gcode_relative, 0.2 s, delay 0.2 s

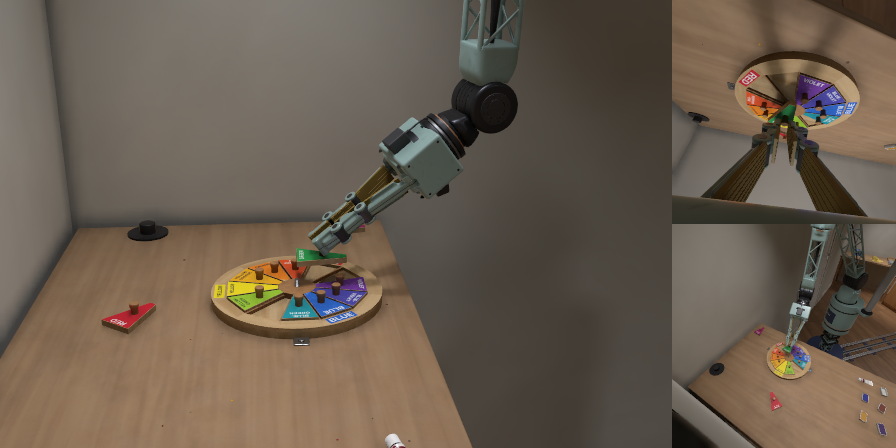R 693 339 97, 49 62 -62, -80 60 -3, 13. Base. Camera -56 1311 577, 56 -75 -35, -80 -60 0

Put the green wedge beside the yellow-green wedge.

G91 G1 X0.6 Y16.2 Z0.3 A0.0 B-0.3 C8.5 S0.4
